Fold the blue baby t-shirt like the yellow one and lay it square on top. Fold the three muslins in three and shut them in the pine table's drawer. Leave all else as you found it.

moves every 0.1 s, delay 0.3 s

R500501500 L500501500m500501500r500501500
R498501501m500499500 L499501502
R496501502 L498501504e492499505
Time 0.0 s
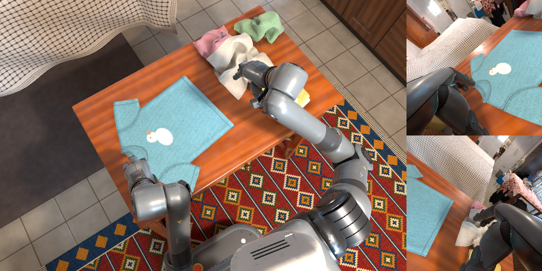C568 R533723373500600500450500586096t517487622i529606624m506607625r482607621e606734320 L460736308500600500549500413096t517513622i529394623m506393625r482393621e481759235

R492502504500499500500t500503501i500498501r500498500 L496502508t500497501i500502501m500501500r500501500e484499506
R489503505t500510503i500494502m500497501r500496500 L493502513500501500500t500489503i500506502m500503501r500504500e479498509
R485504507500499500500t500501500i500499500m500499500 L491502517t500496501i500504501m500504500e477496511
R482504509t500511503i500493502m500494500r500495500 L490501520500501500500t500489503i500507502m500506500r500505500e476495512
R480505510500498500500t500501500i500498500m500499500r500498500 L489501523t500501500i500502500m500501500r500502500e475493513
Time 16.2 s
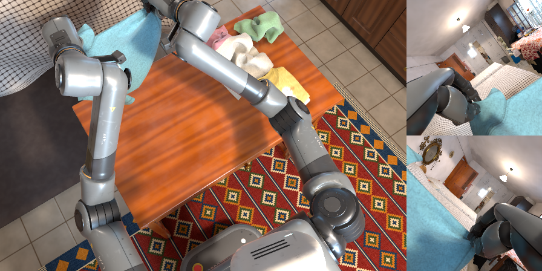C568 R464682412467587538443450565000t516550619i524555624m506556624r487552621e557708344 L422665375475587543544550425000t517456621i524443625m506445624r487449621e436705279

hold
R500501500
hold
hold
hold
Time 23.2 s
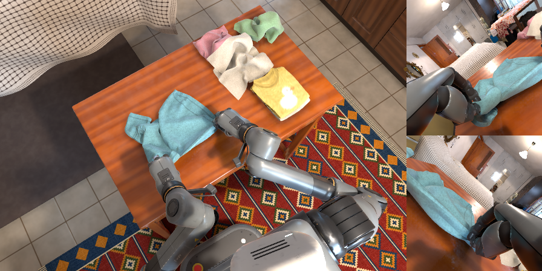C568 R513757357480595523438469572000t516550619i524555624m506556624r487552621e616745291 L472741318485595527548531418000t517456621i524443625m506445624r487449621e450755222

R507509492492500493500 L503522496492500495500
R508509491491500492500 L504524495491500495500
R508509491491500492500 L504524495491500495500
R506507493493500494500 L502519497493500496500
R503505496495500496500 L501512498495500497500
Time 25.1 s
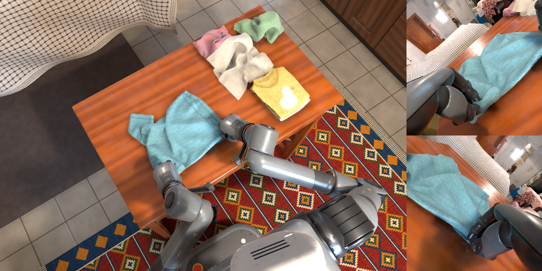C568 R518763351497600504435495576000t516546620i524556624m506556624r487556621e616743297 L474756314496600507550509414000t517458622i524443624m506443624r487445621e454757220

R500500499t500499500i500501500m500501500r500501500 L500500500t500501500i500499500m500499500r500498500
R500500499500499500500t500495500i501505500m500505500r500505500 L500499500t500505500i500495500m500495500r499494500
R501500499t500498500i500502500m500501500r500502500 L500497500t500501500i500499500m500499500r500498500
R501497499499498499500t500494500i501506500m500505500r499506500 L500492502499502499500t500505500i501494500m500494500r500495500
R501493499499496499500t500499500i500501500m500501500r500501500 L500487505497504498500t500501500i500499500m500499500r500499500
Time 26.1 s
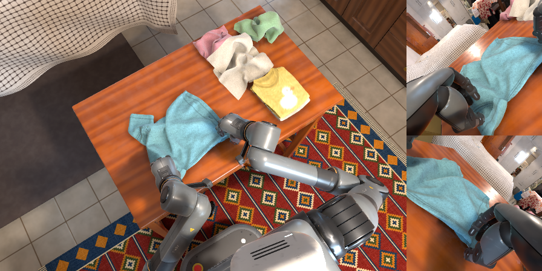C568 R519759350498600502429497571025t517526624i525567625m506568624r486568621e616741299 L474750316498600504545504411025t516474624i525433625m506432625r486432621e455757227

R501493501499490500500 L499494513500509500500
R501493501500489500500 L499497515500509500500
R501493501500489500500 L498497516500509500500
R501494501500488500500 L498497519500510499500
R501495501500487500500 L497497521501511499500
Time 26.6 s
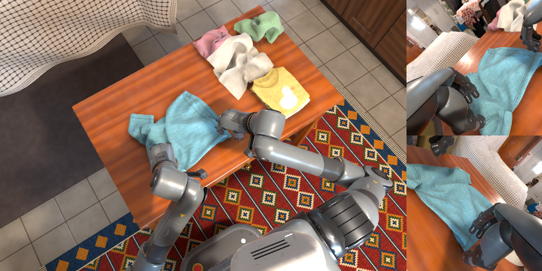C568 R520753350500600500418500557034t517522624i526572625m506572625r485572621e618737304 L474741322500600500529500404033t516478624i526428625m506428625r485428621e453754238

R501495501500486500500 L497498523501511500500
R501494501500486500500 L497499524500511500500
R501495501499485500500 L497499526500512500500
R501496501499484500500 L496499528501512500500
R500496502500484500500 L496500529501512500500
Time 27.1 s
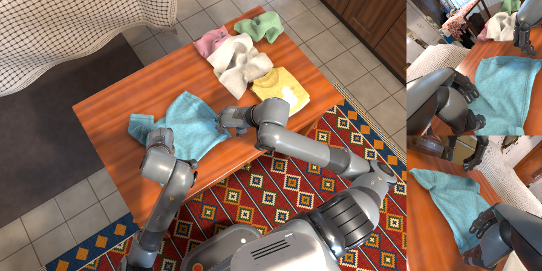C568 R520750351500600501406500535034t517521624i526572625m506572625r485573621e620734308 L473739333500600500510500400033t516478624i526428625m506428625r485428621e451750245

R500497501500485500500 L496500529501513500500
R500498501500487500500 L496500526500512500500
R500499501500488500500 L496500521500509500500e490485514
R501499501500491500500 L498500516501506499500e488486509
R500499500499494500500 L498501511501504500500e489489506
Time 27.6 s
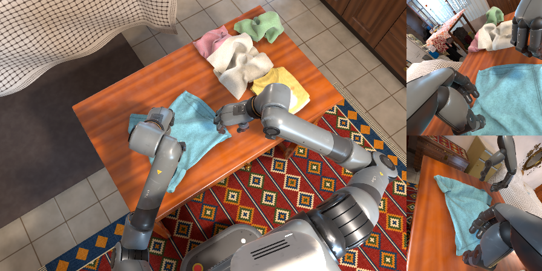C568 R521747351500600501400500506034t517521624i526572625m506572625r485573621e619730313 L472739349500600500485500401033t516478624i526428625m506428625r485428621e448744256

R500500500 L499501505501503500500
R500501500500499500500
hold
hold
R499501500500498500500 L502502506500502500500
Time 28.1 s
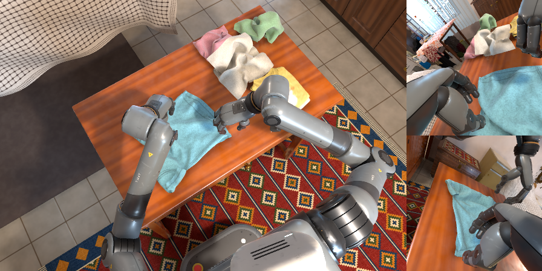C568 R521746352500600500400500491034t517521624i526572625m506572625r485573621e617729315 L470738357500600500474500404033t516478624i526428625m506428625r485428621e444738260

R498502501500495500500 L504503512500504500500
R496503502500491499500 L507504520500507500500
R495504502500488499500 L510507526500510500500
R494507501500486500500 L512511531500512500500e498477521
R493510501499484500500 L513515533500513500500e497473523
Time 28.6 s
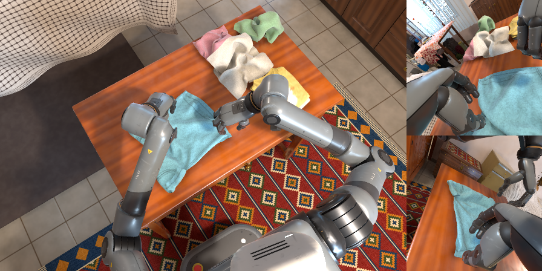C568 R520746352500600500401500487034t517521624i526572625m506572625r485573621e617729316 L471739359500600500471500404033t516478624i526428625m506428625r485428621e444737262

R493512502499484500500 L512519533501513500500e499473522
R493515501500485500500 L512523530501513500500e501473521
R494517501500487500500 L509525525501511500500e502474518
R495518500500490500500 L507526520501508500500e504478515
R495519500500492500500 L504526515501506500500e509488511
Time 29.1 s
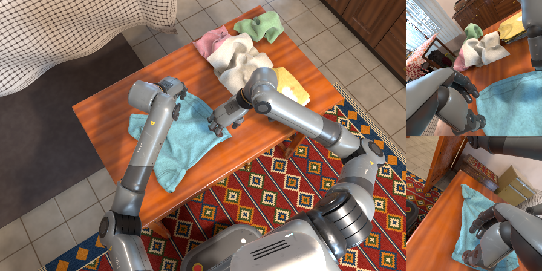C568 R517750353500600500408500461034t517521624i526572625m506572625r485573621e611728322 L478745376500600499450499414033t516478624i526428625m506428625r485428621e445725274

R497520500500494500500 L502525510501504500500e511497507
R498517500 L502521506501503500500e509500504
R499512500500499500500 L502515503e505500502
R499506499500499500500 L501508501
hold
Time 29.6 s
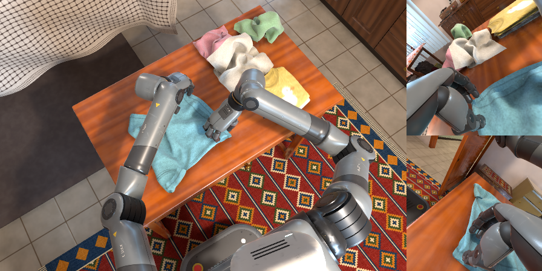C568 R514760353500600500417500444034t517521624i526572625m506572625r485573621e606730324 L482759386499600499437499422033t516478624i526428625m506428625r485428621e449716282

R500501500
hold
hold
R500502500 L500503500
R500504500 L500504500
R500504500 L500504500
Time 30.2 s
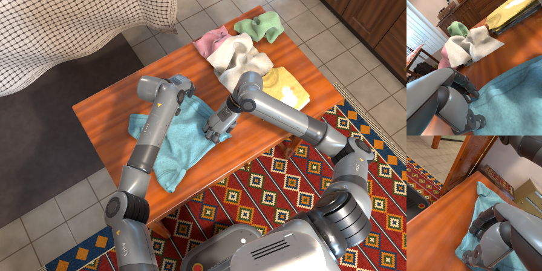C568 R514763353500600500418500443034t517521624i526572625m506572625r485573621e605731323 L482763387499600500436500423033t516478624i526428625m506428625r485428621e451716282

R500504500 L500504500
R500504499 L500505500
R500504499 L500505500
R500504500 L500504500
R500504500 L500505499
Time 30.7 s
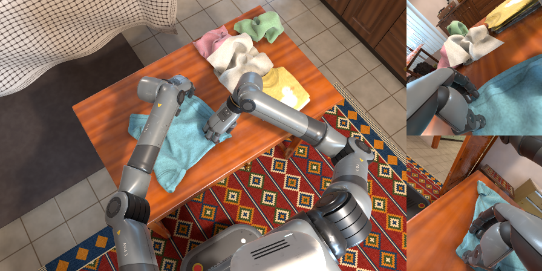C568 R514764353500600500418500443034t517521624i526572625m506572625r485573621e605731323 L482764387499600500436500423033t516478624i526428625m506428625r485428621e451716282

R500505500
Rt500502500i500498500m500498500r500498500 L499505500t500499500i500502500m500502500r500502500
Rt500507499i500497500m500499500r501494500 Lt501494499m500501500r501506500
Rt501513497i500495499m500498499 Lt501489498i500504499m500502500
Rt501515497i499493499m500497499 L500505500t501486497i500506499m500503500
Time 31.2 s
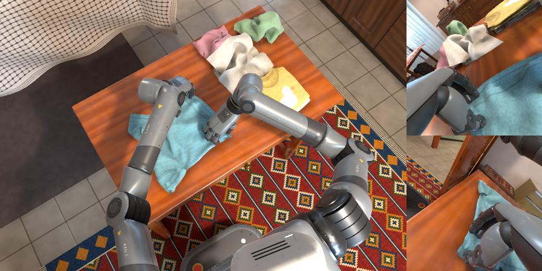C568 R514765353500600500418500443034t517521624i526572625m506572624r485573621e605732323 L482765387499600501436500423033t516478624i526428625m506428624r485428621e451717282

Rt501512497i499492498m500496499r500498500 Lt501487497i499507499m500504500
R501504501t502516495i499490498m500494499r500498500 L499505500t502483495i499510498m500506499r500501500
Rt502517494i499488497m500493499r500497500 Lt502482493i499511497m500507498r500503500
Rm500494499r500497500 L499505500i499509497m500506499r500504500
R501504501t500506498r500496500 Lt500496499i500505499r500504500
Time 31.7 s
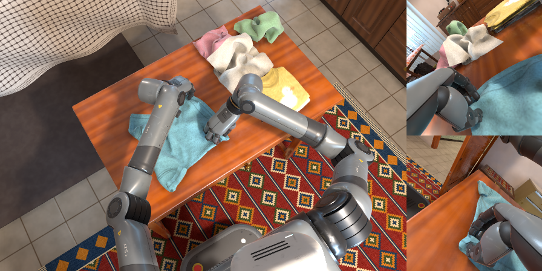C568 R514765353500600499418500443014t518537621i525565623m506568623r486566621e605732323 L482765387500600501436500423014t518464621i525434624m506432624r486434621e452717282

Rt500501500i500496499m500499500r500496500 L500504499t500501502i500502500m500500502r500503500
Rt500497502i500498500m500500501 L500505500t500504503i500501501r500502500
R500505501t499495502i500499500m500501501r500498500 Lt499505503r500503500
Rt499494502i500499501m500501501 Lt499505502i500500501
Rt500494502i500501501r500501500 L499506500t499506501i500499500r500501500
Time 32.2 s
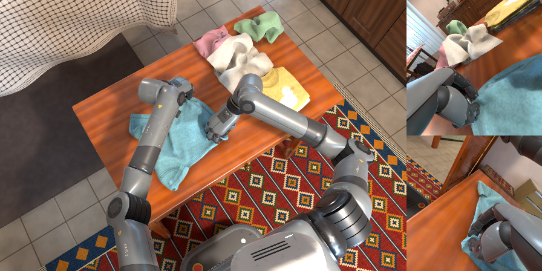C568 R514765353500600500418500443000t518545619i525561623m506561622r486561621e605732323 L482766387499600501436500423000t518455619i525440623m506439622r486438621e452717282

R501505501t499491503i500503502m500500502r500502500 Lt499507502i500499501m500499502r500499500
R501505501t500496502i500503501m500501501r500499500 Lt499508502i500498501r500497500
Rt500506499i500499500m500499500 Lt500507502
Rt501514496i500495499m500497499r500497500 Lt500507502m500498502
Rt501513496i500494499 L499506499t500503501i500500501m500500501r500502500
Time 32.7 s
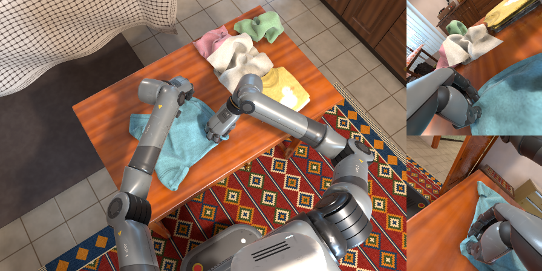C568 R514765353500600500418500443008t517537622i525560623m506562624r486561621e605732323 L482765387500600501436500423005t517462622i525440624m506440623r486441621e452717282

Rt502515494i499491497m500495498r500498500 Lt500498500i500502500m500499501r501506500
R501504501t502512495i499492497 L499506500t501487496i499507497m500502499
Rt502509496i499493498m500497499r500498500 Lt502480493i499511496m500505499
R501505501t502511495i499492497 Lt502481492i499510496m500505498r500502500
Rt503520490i499487495m500494498 Lt503477489i499513495m500506498
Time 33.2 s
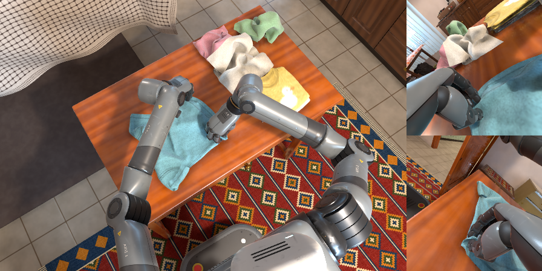C568 R514765352500600500418500443000t517544621i525559623m506559623r486558621e605732323 L482765387499600501436500423009t517466623i525440625m506440624r486441621e452717282

Rt504522489i499485494 Lt503476488i499515494m500506498
Rm500494497 Lr500501500
Rt504522488i499484494m500493497 Lt504476488m500507498
L499506500i499516494r500501500
Rt504522488r500499500 Li499516493r500501500
Lt504475487i499517493m500507497r500501500
L499505500r500501500
Rt504523488
hold
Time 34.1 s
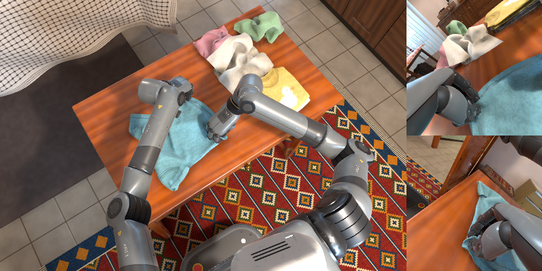C568 R514765352500600500418500443000t516546620i525559624m506558623r487555621e605732323 L482765387500600501436500423000t517457621i524444624m506443623r487446621e452717282

Rm500492497
Ri499483493
R500504501
R500502500 L499502501499501500500
R500499499 L499499501
R499493498r500499500 L498493502499502499500
R498486496501500500500 L497486502500503499500r500501500
R496481494 L497481501500504500500
R495479493500501500500 L496478501500505500500
R494478494 L494477501500505500500m500507497
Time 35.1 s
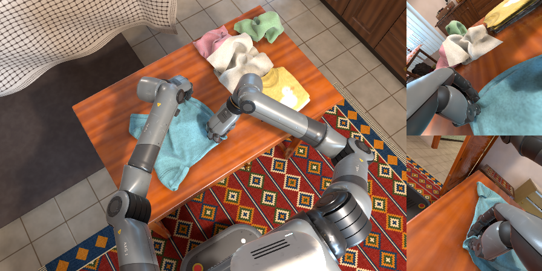C568 R514764352500600500418500443000t516546620i525559624m506558624r487555621e605732323 L482764387500600499435500424000t517457621i524444624m506444623r487447621e452716283

R493478494 L493477501499504500500
R491478493 L493477500499504500500
R490478493500501500500 L493478498500504500500
R489479494 L492479497500503500500
R488480493 L491479496500503500500
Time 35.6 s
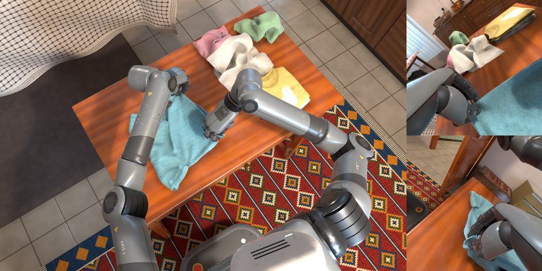C568 R511752349500600500417501444000t516546620i525559624m506558624r487554621e604729326 L479752388500600499429499430000t517457621i524444624m506444623r487448621e451709285

R487480492499500501500 L489479495500503501500
R487480492499501502500 L489480494500503501500
R486480492 L488480493500503501500
R485481491499501501500 L487480493500503502500
R485481491 L486481493500503502500
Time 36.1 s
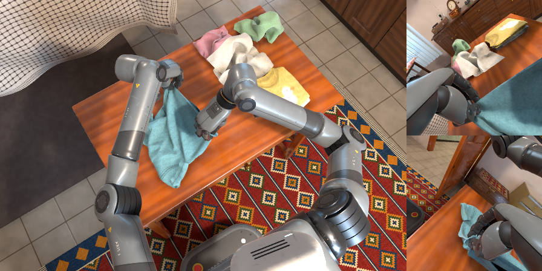C568 R505739345500600500417500444000t516546620i525559624m506558624r487554621e599726331 L474739386499600499424499435000t517457621i524444624m506444623r487448621e447704285

R485481491499500502500 L485481492500503501500
R484482490499500502500 L485481492500503501500
R484482490499501502500 L485481492500503502500
R484482490 L485482491
R484482490499501501500 L485482491500502501500
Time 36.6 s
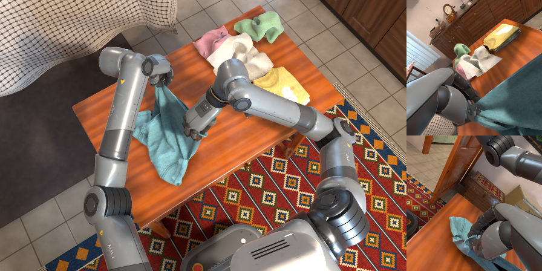C568 R497728341498600499416497446000t516546620i525559624m506558624r487554621e591724336 L467728382497600500421497439000t517457621i524444624m506444623r487448621e442700284

R484482490499501501500 L485482492500502501500
R484483490499500502500 L486482492500501501500
R484483491 L486482492500501502500
R484482491499501501500 L486483492e492487497
R484482490 L486483492499501501500e493484498
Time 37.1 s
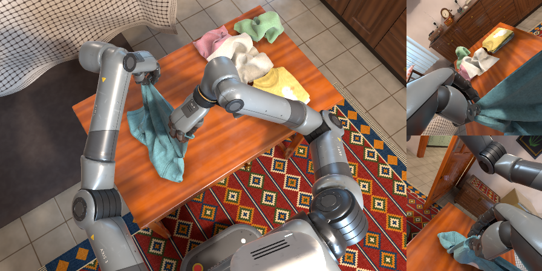C568 R487717335496600497415495447000t516546620i525559624m506558624r487554621e582720340 L458717378494600501418496442000t517457621i524444624m506444623r487448621e437696282

R484483490 L486482492499501501500
R484483490500500501500 L485483492500501501500t504475487
R484483491500501502500 L485483492500501501500
R484483490 L485483491500501502500
R484484490499501501500 L485483491
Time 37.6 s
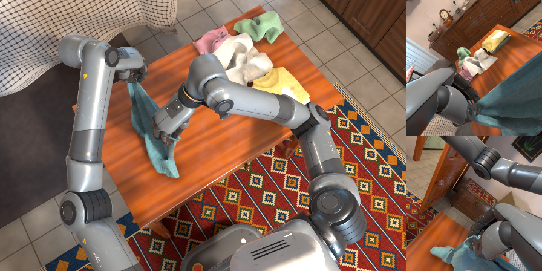C568 R478707330494600496415493447000t516546620i525559624m506558624r487554621e572715343 L450707374491600500418493444000t517457621i524444624m506444623r487448621e433690280

R483484490 L485483491500500501500
R483484490 L485484491500500501500
R483484489500500501500 L485484491500501502500
R483484490500501502500 L484484491
R482484490 L484484491
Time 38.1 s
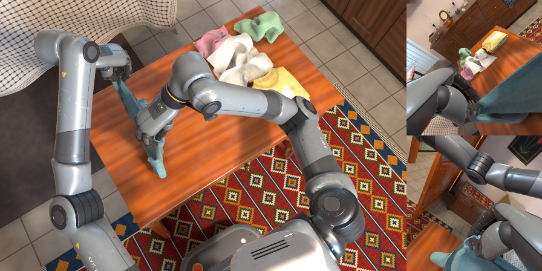C568 R469697325493600495415491449000t516546620i525559624m506558624r487554621e561708345 L442697369489599501417491445000t517457621i524443624m506444623r487448621e430685278

R482485490499500501500 L484485491500500501500
R482485489499500501500 L484485491500501502500
R484486489 L485486491
R486488491500501501500 L488488492500500501500
R489491493 L490490493
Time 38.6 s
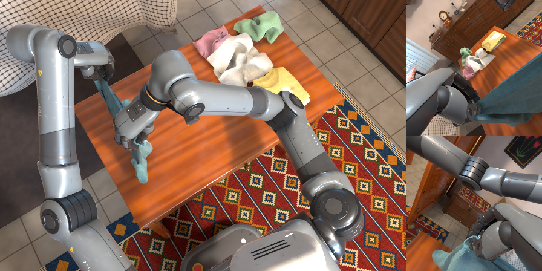C568 R459688319491599495414490449000t516546620i525559624m506558624r487554621e551701344 L433688364487599501417490445000t517457621i524443624m506444623r487448621e428680276

R492494495 L492494495500500501500
R495496497 L495497497
R497498499 L498499499
hold
hold
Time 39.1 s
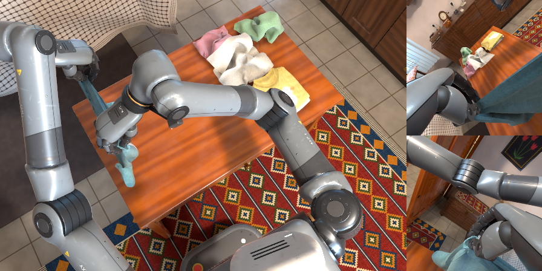C568 R452682315490599494414489450000t516546620i525559624m506558624r487554621e544695343 L426681360485599502417488446000t517457621i524443624m506444623r487448621e427675275

L501501500
hold
hold
hold
hold
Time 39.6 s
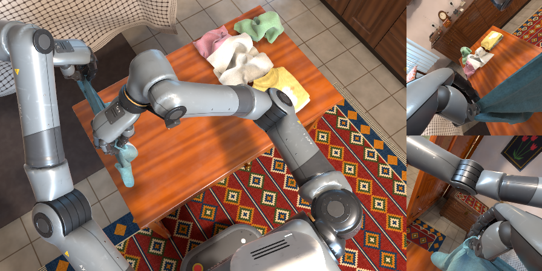C568 R451681315490599494414489450000t516546620i525559624m506558624r487554621e543694343 L425681360485599502417488446000t517457621i524443624m506444623r487448621e428675275

hold
hold
hold
hold
hold
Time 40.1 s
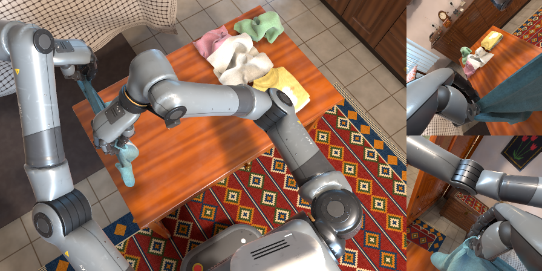C568 R451681315490599494414489450000t516546620i525559624m506558624r487554621e543694343 L425681360485599502417488446000t517457621i524443624m506444623r487448621e428675275

hold
hold
hold
hold
hold
hold
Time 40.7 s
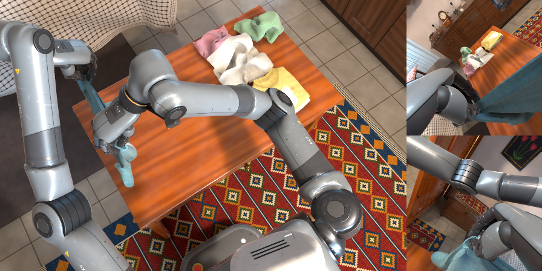C568 R451681315490599494414489450000t516546620i525559624m506558624r487554621e543694343 L425681360485599502417488446000t517457621i524443624m506444623r487448621e428675275

hold
hold
hold
hold
hold
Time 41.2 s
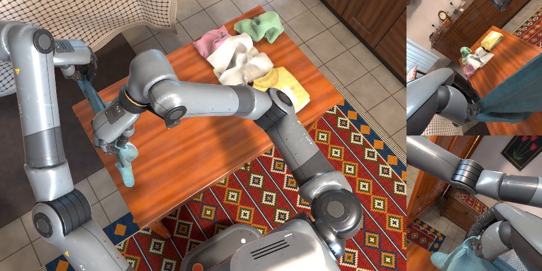C568 R451681315490599494414489450000t516546620i525559624m506558624r487554621e543694343 L425681360485599502417488446000t517457621i524443624m506444623r487448621e428675275

R498501497 L497501498
R495501495 L493501496
R490502493 L489502493500499501500
R488503491 L487502491501499501500
R487503489 L485503491
R488503490500500501500 L486505492501499501500
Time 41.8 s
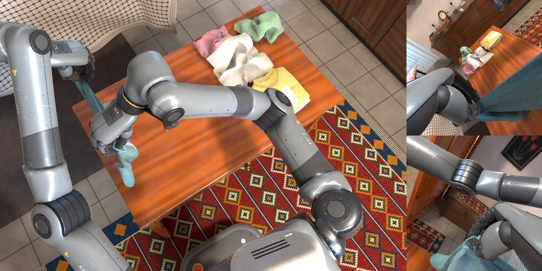C568 R450681314490599494414489450000t516546620i525558624m506558624r487554621e542694342 L423681359484599502417488446000t517457621i524443624m506444623r487448621e427675274

R492505494 L491505495
R498506498499500501500 L498506498
R505508502 L504508502
R510510505499500502500 L509510505
R514512507499500502500 L514512508499500501500
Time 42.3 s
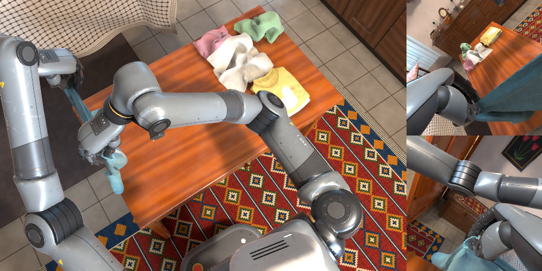C568 R443683309490599494414488450000t516546620i525559624m506558624r487554621e538693340 L417683355483598503418487444000t517457621i524443624m506444623r487448621e423677271

R517513509499500502500 L517513509
R519514510 L518514510
R519515510499500501500 L518514510
R517514509 L517514510
R516514509499500501500 L515514509500500501500
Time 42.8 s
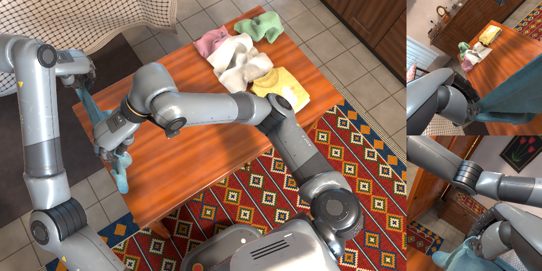C568 R450689313486599492415484450000t516546620i525559624m506558624r487554621e544700342 L423688359482598502418486444000t517457621i524443624m506444623r487448621e424681272

R514514508 L514514508
R514514507 L514513508e502502501
R513513506 L513514507e502503501
R513513507 L512514506
R513514507 L513514507
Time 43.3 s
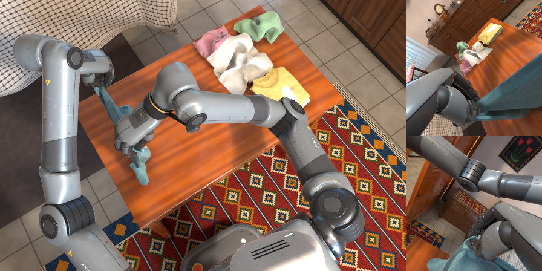C568 R459696318484598491415482451000t516546620i525559624m506558624r487554621e555709343 L432696364481598502418485444000t517457621i524443624m506444623r487448621e426685274

R513515507499500500500 L513514508
R513514507499500501500 L512514507
R513514507 L512514507501500500500
R513515507 L513514507
R513515506 L512515507
